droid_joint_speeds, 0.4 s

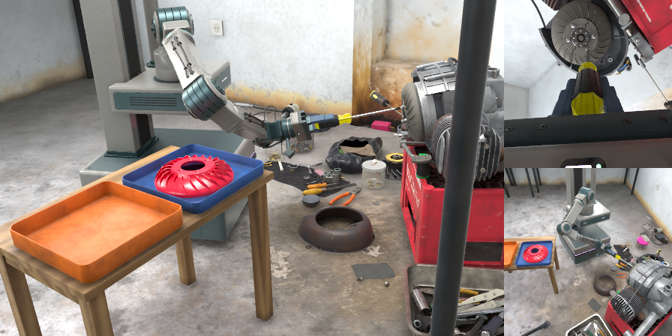R joints 61 107 39 118 -64 -80 73, 555 5 373, 97 13 19, 7 63 -78, 31. Torso joints 123. Base. Camera 746 -1589 952, -25 87 -42, 97 25 -6

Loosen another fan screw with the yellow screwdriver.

[0.01, 0.00, 0.00, 0.01, 0.01, 0.00, 0.01, 0.81, 0.000, 0.000, 0.000, 0.000]
